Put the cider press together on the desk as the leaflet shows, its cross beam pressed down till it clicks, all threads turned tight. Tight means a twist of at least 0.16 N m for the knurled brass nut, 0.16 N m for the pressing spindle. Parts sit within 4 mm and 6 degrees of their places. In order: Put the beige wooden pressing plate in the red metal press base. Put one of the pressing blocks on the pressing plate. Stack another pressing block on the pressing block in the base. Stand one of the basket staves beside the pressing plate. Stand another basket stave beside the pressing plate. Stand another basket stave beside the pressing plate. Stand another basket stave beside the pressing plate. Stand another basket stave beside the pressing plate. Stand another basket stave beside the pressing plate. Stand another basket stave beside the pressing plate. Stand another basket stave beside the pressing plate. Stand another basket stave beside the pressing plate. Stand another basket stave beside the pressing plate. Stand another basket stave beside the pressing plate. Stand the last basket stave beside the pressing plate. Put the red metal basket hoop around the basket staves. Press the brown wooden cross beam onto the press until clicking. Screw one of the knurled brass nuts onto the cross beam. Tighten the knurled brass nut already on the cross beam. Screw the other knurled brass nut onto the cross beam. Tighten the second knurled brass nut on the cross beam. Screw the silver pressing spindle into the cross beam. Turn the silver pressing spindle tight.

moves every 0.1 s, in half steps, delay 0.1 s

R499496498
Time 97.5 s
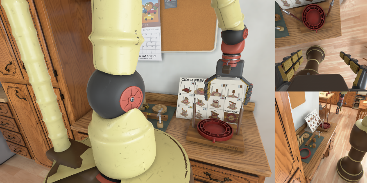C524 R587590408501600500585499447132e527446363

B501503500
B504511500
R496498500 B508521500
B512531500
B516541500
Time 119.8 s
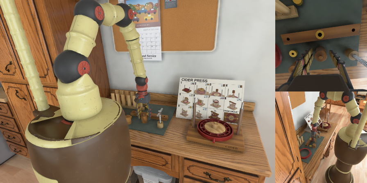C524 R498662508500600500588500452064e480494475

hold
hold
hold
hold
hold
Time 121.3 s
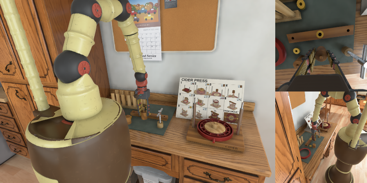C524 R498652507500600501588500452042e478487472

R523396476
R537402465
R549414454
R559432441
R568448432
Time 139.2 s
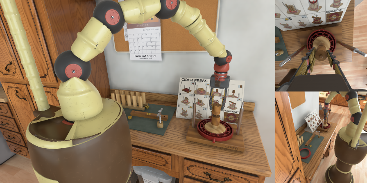C524 R603624459500600500587500451042e525489430

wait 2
R499498498
R499500498
R499504498502500499500
R497506499
R494508499
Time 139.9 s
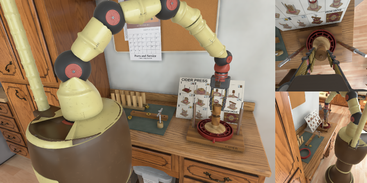C524 R603625459500600500587500451042e525490430

R496508498
R497508499
R497508499
R497506499
R497504499
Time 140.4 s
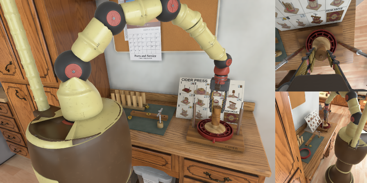C524 R603628458500600500587500451042e526492430

R497496499
hold
hold
hold
hold
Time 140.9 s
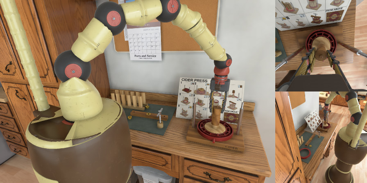C524 R603629459500600500587500451042e526493430

hold
R496496500499500498512
hold
R497496499
hold
hold
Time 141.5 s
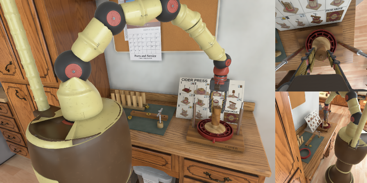C524 R603629459500600500587499451047e526492430

hold
R497488499
R497472499
R496450500
R493426500
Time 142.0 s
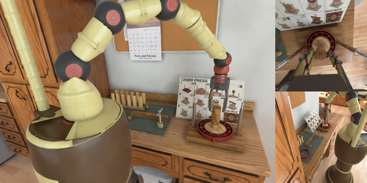C524 R603625459501600500587499451054e526491430

R487410506500504500474
R476406518500510500500
R457418533501516502500
R439438549501524502500
R425462560499528503500
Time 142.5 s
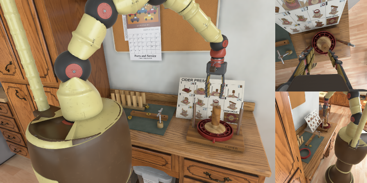C524 R597604464501600501582499443053e517476429

R416484566498528501500
R414500570498530501500
R414512570501530502500
R415518567501530502500
R416520566501530502500
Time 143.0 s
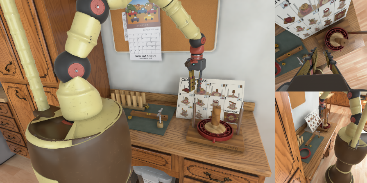C524 R576604482501600500564499423028e505469438

R416524566501530502500
R417524567500530500500
R416522568500530500500
R416522568501530502500
R415524567501530502500
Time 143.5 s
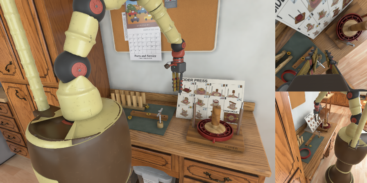C524 R554611500501600499540499408028e496469448

R416524566503530501500
R416524566502528499500
R418524565500528500500
R418524565501530502500
R418526565501530502500
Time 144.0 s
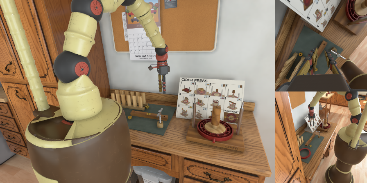C524 R532618518501600499514499401028e487472460

R419524566501530502500
R419524566503530501500
R419524566503530501500
R418526565503530501500
R422526564501530502500
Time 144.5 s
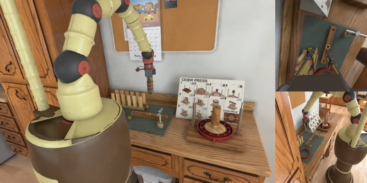C524 R510625537501600499486499401028e477478472

R425528560501528502500
R433528555503526501500
R445526545503522501500
R460520530503516501500
R478514517503510501500
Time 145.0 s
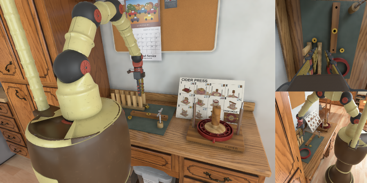C524 R493633551501600499465500406028e467487483

R490510506500506500500
R497504502
hold
hold
hold
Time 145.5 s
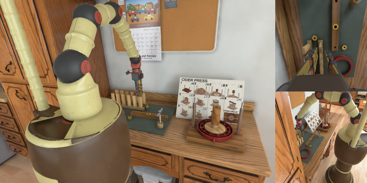C524 R490636554501600499460500408028e466490486

hold
R502496496
R504496495
R506496494
hold
hold
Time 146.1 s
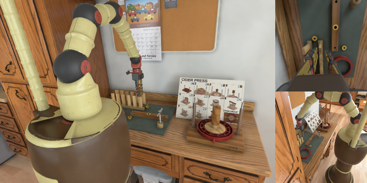C524 R491636554501600499460500408028e466490485

hold
R506510498501500502500
R512524500
R509536499501500502500
R504536500503500501500
R501528497
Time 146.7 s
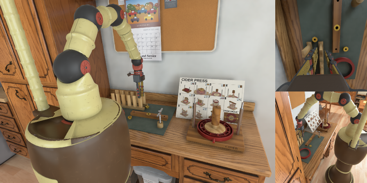C524 R492641554500600500460500408028e468494487

R500516496
hold
hold
hold
R501498497500500500479
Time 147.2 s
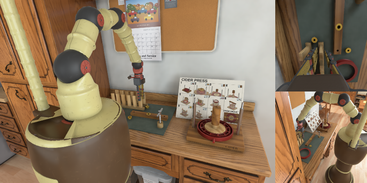C524 R492646554500600500460500408028e468497488

hold
hold
hold
hold
hold
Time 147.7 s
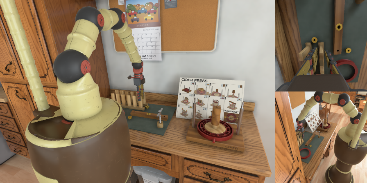C524 R492646554500600500460500408026e468497488

hold
hold
hold
hold
R501492497
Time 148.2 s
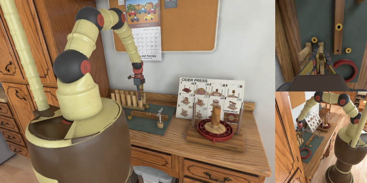C524 R492646554500600500460500408011e468497488

R501478497
R502460496
R508450490
R516450480
R538460459
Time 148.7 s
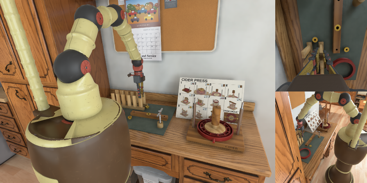C524 R493640553500600501460501408011e468492486

R559474441
R573484429
R579488423
R578488421
R578488421
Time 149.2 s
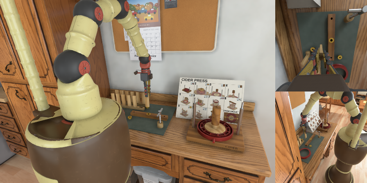C524 R508634539499600501460500408011e477485477

R579488423
R580490425
R583490425
R584490427
R586488430
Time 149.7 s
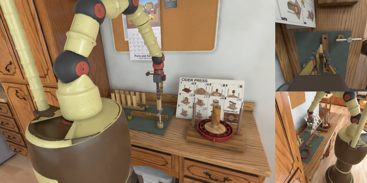C524 R530632519499600501460500408011e489481465

R588488434
R590488437
R591490439
R594488442
R593490445
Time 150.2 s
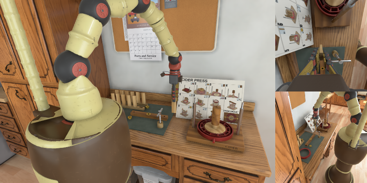C524 R554629502499600500460500408011e501481455

R596488450
R595490451
R598488453502500499500
R597490454
R598488456
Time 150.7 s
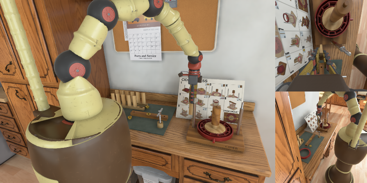C524 R580627488499600500460500408011e514487446

R596488457
R590490459
R581496463
R558508472
R537520481
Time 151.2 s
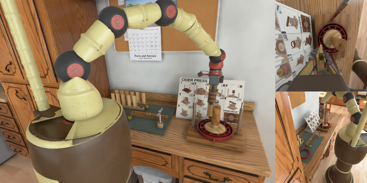C524 R605626477498600501460500408011e526498439

R515522490
R503516498
R497508499
R494504499
hold
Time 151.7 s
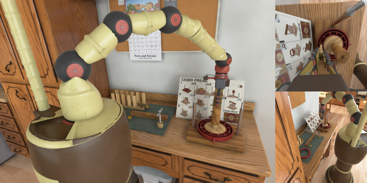C524 R611631475499600500460500408011e530504438

hold
hold
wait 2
R494494502
R492494503
hold
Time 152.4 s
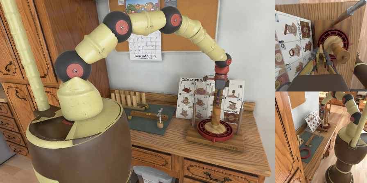C524 R610632475499600501460500408011e530505438

hold
hold
R499496498
R499498498499500498500
R501502497
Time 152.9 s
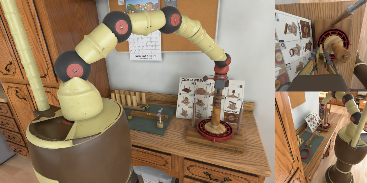C524 R610632475499600500460500408011e530504438

R499506498
R499508498
R497508499
R497506499
R494506499
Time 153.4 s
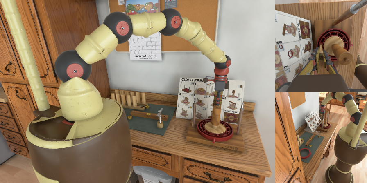C524 R611634475500600500460500408011e530507439

R494508499
R496508500
R496508500
R496508500
R494506499
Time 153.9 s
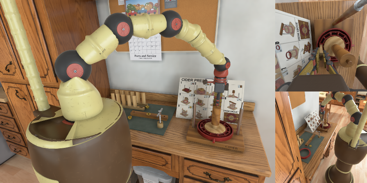C524 R611638475500600500460500408011e530508439

hold
R496496498
R497496499500500500500
hold
hold
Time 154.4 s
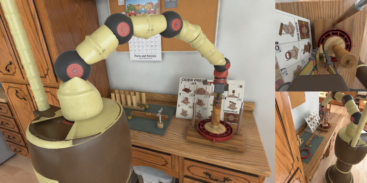C524 R611638475500600500460500408011e531509439

hold
hold
R494496499500500500511
hold
hold
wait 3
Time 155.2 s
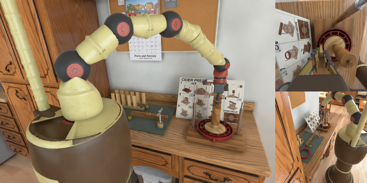C524 R610638475500600499460500408016e530509439

R499488498
R499472498503500501500
R496456500503500501506
R487448506
R474452519
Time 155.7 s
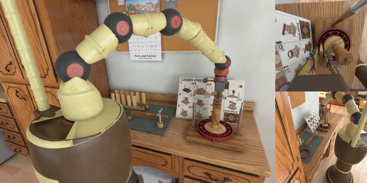C524 R611634475500600501460501408022e530506438

R454468536
R434486552
R420494564
R416496568
R413498568
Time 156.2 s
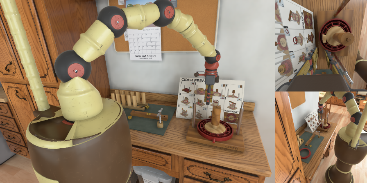C524 R598627486500600501460501408028e522496444

R414498570
R414498570
R413500568
R414498570500500500500
R414500570
